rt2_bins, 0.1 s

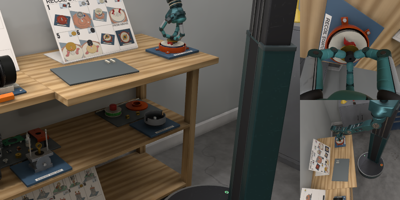R 180 -501 67, 9 -15 -98, 56 -81 17, 23, tips 0 -20 136, 17 10 136, -17 10 136. Base. Camera 351 1373 555, -3 -92 -40, -100 3 2

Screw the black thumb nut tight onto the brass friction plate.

0 128 128 128 128 128 84 241 128 128 128 128 128 128 128 128 128 128 128 128
